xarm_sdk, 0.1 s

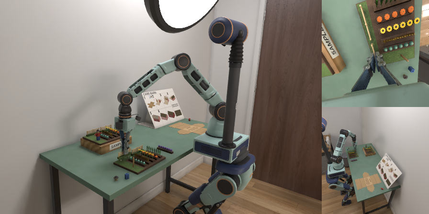R 351 442 60, 0 0 -100, -100 -3 0, 3. Base. Camera -480 1224 554, 59 -77 -22, -79 -62 3
arm.set_servo_cartesian([351.5, 442.0, 60.3, -179.8, 0.2, -88.3])
arm.set_gripper_position(16)
base.move(0.0, 0.0, 0.0)

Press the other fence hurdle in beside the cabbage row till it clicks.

arm.set_servo_cartesian([351.3, 441.9, 60.2, -179.8, 0.2, -88.3])
arm.set_gripper_position(0)
base.move(-0.1, 0.2, 0.0)
